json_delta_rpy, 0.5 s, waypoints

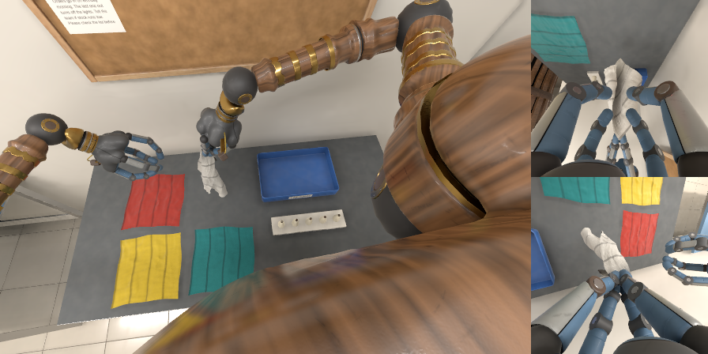R 539 -54 1218, 17 42 -89, 89 33 32, 1, tips 0 -9 182, 10 -1 184, -2 12 184, -11 2 184. L 613 130 1158, -24 -60 -76, 86 24 -46, 40, tips 0 30 179, 30 0 179, 0 -30 178, -29 0 178. Base. Head -28 64. Camera 93 -28 1861, 38 -20 -90, -46 -89 0

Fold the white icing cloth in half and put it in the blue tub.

{"right": {"position": {"x": -0.7, "y": -2.3, "z": 4.2}, "rotation": {"roll": -9.5, "pitch": 3.8, "yaw": -0.3}, "thumb": {"thumb_x": 0.0, "thumb_y": 27.6, "thumb_z": -17.2}, "index": {"index_x": -41.7, "index_y": 0.5, "index_z": -26.4}, "middle": {"middle_x": 1.2, "middle_y": -40.8, "middle_z": -26.9}, "ring": {"ring_x": 41.7, "ring_y": -2.0, "ring_z": -25.7}}, "left": {"position": {"x": -1.3, "y": -3.5, "z": -53.6}, "rotation": {"roll": -11.6, "pitch": 4.7, "yaw": -0.1}, "grip": 0.21, "thumb": {"thumb_x": 0.0, "thumb_y": -0.7, "thumb_z": -0.5}, "index": {"index_x": 0.5, "index_y": 0.0, "index_z": -0.3}, "middle": {"middle_x": 0.0, "middle_y": -0.8, "middle_z": 0.6}, "ring": {"ring_x": -0.4, "ring_y": 0.0, "ring_z": 1.0}}}
